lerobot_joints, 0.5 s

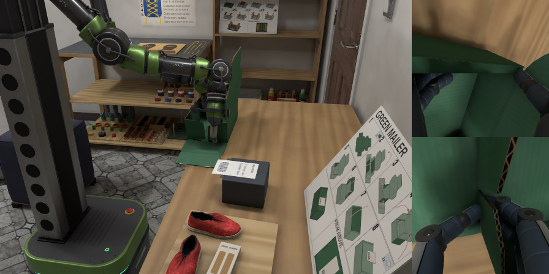R joints -14 33 48 -26 -90 -76, 620 -108 818, -4 21 -98, -1 98 21, 0, tips 0 -6 142, 12 8 147, -12 8 147. L joints -24 1 84 -75 -37 -99, 616 109 864, 59 14 -79, 77 18 61, 75, tips 0 50 145, 12 -41 147, -12 -42 147. Torso joints 695. Base. Camera 795 -1217 1378, -17 88 -44, 98 18 -1
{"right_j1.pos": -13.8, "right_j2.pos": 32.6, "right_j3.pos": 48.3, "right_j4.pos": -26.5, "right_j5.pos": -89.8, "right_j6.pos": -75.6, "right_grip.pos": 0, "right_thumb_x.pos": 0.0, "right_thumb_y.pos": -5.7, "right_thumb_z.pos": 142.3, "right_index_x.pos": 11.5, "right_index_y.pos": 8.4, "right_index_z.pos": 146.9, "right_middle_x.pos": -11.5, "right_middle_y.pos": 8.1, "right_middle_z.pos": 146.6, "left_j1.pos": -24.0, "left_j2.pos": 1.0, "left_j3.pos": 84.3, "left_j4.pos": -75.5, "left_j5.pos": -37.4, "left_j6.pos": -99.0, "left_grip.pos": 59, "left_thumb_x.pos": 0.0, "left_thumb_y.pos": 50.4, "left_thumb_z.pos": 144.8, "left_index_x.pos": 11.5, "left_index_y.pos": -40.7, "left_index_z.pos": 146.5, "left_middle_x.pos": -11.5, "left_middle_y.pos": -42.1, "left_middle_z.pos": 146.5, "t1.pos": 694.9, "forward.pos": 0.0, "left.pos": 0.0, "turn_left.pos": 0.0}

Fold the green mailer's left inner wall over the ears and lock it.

{"right_j1.pos": -13.9, "right_j2.pos": 33.4, "right_j3.pos": 45.3, "right_j4.pos": -26.7, "right_j5.pos": -88.7, "right_j6.pos": -75.0, "right_grip.pos": 0, "right_thumb_x.pos": 0.0, "right_thumb_y.pos": 4.0, "right_thumb_z.pos": 138.0, "right_index_x.pos": 11.5, "right_index_y.pos": -5.4, "right_index_z.pos": 140.7, "right_middle_x.pos": -11.5, "right_middle_y.pos": -5.2, "right_middle_z.pos": 140.9, "left_j1.pos": -23.4, "left_j2.pos": 2.0, "left_j3.pos": 81.1, "left_j4.pos": -75.6, "left_j5.pos": -36.7, "left_j6.pos": -97.6, "left_grip.pos": 47, "left_thumb_x.pos": 0.0, "left_thumb_y.pos": 43.6, "left_thumb_z.pos": 145.6, "left_index_x.pos": 11.5, "left_index_y.pos": -35.2, "left_index_z.pos": 146.5, "left_middle_x.pos": -11.5, "left_middle_y.pos": -39.1, "left_middle_z.pos": 146.5, "t1.pos": 693.5, "forward.pos": 0.0, "left.pos": 0.1, "turn_left.pos": 0.0}
